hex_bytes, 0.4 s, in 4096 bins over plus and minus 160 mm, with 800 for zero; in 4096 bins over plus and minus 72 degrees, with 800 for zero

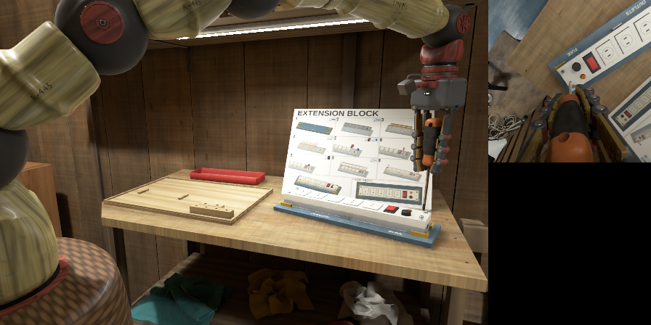R 399 163 696, 0 100 1, -34 -1 94, 27. Base. Camera 1130, 0 21 98, 100 2 0

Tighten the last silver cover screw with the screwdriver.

86A8077FF7F98072C2FFF800800800
